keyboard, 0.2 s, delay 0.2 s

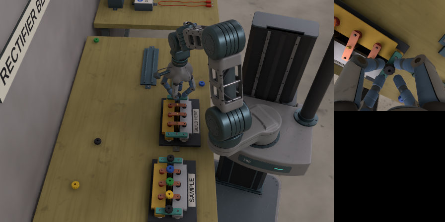R 57 1049 1040, 0 100 0, 26 0 97, 33, tips 0 -26 158, 27 0 158, 0 26 158, -26 0 157. Base. Camera 1122, 1 75 67, 100 -1 0

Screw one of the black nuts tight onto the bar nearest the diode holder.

> q25 x1
